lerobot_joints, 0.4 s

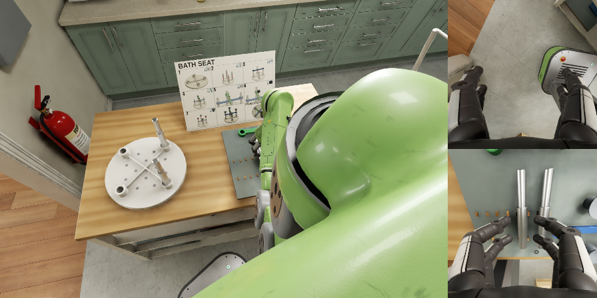R joints 46 -17 48 79 126 141 -162, 334 -461 917, 0 0 -100, -48 -88 0, 37, tips 19 -26 146, 18 27 147, -18 27 146, -18 -26 147. L joints 70 -28 39 68 28 -94 56, 173 460 736, 0 0 -100, 14 -99 0, 126, tips 18 74 147, 18 -74 147, -18 -74 147, -18 74 147. Torso joints 804. Base. Head -40 57. Camera 85 -45 1637, 41 -35 -84, -64 -76 0
{"right_j1.pos": 46.2, "right_j2.pos": -17.4, "right_j3.pos": 47.6, "right_j4.pos": 79.0, "right_j5.pos": 125.6, "right_j6.pos": 140.8, "right_j7.pos": -162.2, "right_grip.pos": 29, "right_thumb_x.pos": 19.0, "right_thumb_y.pos": -26.3, "right_thumb_z.pos": 146.0, "right_index_x.pos": 18.4, "right_index_y.pos": 26.8, "right_index_z.pos": 146.5, "right_middle_x.pos": -18.4, "right_middle_y.pos": 26.8, "right_middle_z.pos": 146.2, "right_ring_x.pos": -18.4, "right_ring_y.pos": -26.2, "right_ring_z.pos": 146.6, "left_j1.pos": 70.4, "left_j2.pos": -28.2, "left_j3.pos": 38.6, "left_j4.pos": 68.2, "left_j5.pos": 28.1, "left_j6.pos": -93.9, "left_j7.pos": 55.6, "left_grip.pos": 100, "left_thumb_x.pos": 18.4, "left_thumb_y.pos": 74.0, "left_thumb_z.pos": 146.6, "left_index_x.pos": 18.4, "left_index_y.pos": -74.1, "left_index_z.pos": 146.6, "left_middle_x.pos": -18.4, "left_middle_y.pos": -74.1, "left_middle_z.pos": 146.5, "left_ring_x.pos": -18.4, "left_ring_y.pos": 74.0, "left_ring_z.pos": 146.6, "t1.pos": 803.5, "forward.pos": 0.0, "left.pos": 0.0, "turn_left.pos": 0.0, "pan.pos": -40.1, "tilt.pos": 57.3}

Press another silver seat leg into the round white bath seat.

{"right_j1.pos": 46.1, "right_j2.pos": -15.9, "right_j3.pos": 42.7, "right_j4.pos": 79.5, "right_j5.pos": 129.5, "right_j6.pos": 135.2, "right_j7.pos": -157.6, "right_grip.pos": 29, "right_thumb_x.pos": 19.0, "right_thumb_y.pos": -26.0, "right_thumb_z.pos": 145.9, "right_index_x.pos": 18.4, "right_index_y.pos": 26.7, "right_index_z.pos": 146.4, "right_middle_x.pos": -18.4, "right_middle_y.pos": 26.7, "right_middle_z.pos": 146.1, "right_ring_x.pos": -18.4, "right_ring_y.pos": -26.4, "right_ring_z.pos": 146.1, "left_j1.pos": 70.4, "left_j2.pos": -28.2, "left_j3.pos": 38.6, "left_j4.pos": 68.2, "left_j5.pos": 28.1, "left_j6.pos": -93.9, "left_j7.pos": 55.6, "left_grip.pos": 100, "left_thumb_x.pos": 18.4, "left_thumb_y.pos": 74.0, "left_thumb_z.pos": 146.6, "left_index_x.pos": 18.4, "left_index_y.pos": -74.1, "left_index_z.pos": 146.5, "left_middle_x.pos": -18.4, "left_middle_y.pos": -74.1, "left_middle_z.pos": 146.5, "left_ring_x.pos": -18.4, "left_ring_y.pos": 74.1, "left_ring_z.pos": 146.5, "t1.pos": 803.5, "forward.pos": 0.0, "left.pos": 0.1, "turn_left.pos": 0.0, "pan.pos": -40.1, "tilt.pos": 57.3}
